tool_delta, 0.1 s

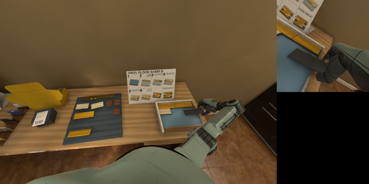R 521 747 458, -10 99 -1, -8 0 100, 33, tips 19 20 148, 19 91 150, 8 52 78, -13 50 69. Base. Head 23 49. Camera 1655, 0 75 66, 100 0 0

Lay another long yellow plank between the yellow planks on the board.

R505499484500504500485t500506499i501493499m500501499r499501499 B500500500
